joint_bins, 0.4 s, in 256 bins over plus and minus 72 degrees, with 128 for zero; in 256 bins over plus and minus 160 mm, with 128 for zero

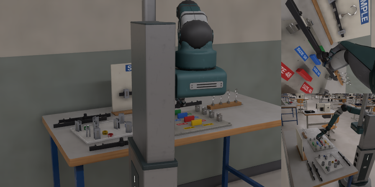R joints -75 70 84 -17 -37, 240 633 98, 41 10 -91, -24 97 0, 3, tips 15 36 124, 22 54 125, 4 53 125. Torso joints 817. Base. Camera -371 -1104 593, 21 95 -23, 98 -21 -1

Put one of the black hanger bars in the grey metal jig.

128 146 86 151 124 0 128 128 128 128 128 128 128 128 128 128 128 128 128
